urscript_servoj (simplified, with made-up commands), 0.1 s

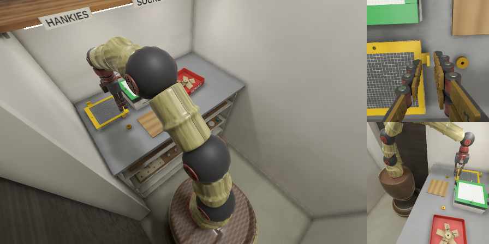R joints -3 19 21 74 -1 65 -87, 681 32 904, 0 -1 -100, -100 -1 0, 20. Torso joints 29. Base. Camera 34 144 1512, 45 -39 -80, -65 -76 0
servoj([-0.0515, 0.3399, 0.3642, 1.2857, -0.0099, 1.1427, -1.5230])
rq_move(216)
set_torso([0.029])
set_base([0.000, 0.000, 0.0000])

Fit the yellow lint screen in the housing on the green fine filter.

servoj([-0.0659, 0.3473, 0.3830, 1.2983, -0.0029, 1.1006, -1.5112])
set_base([0.000, 0.000, 0.0001])
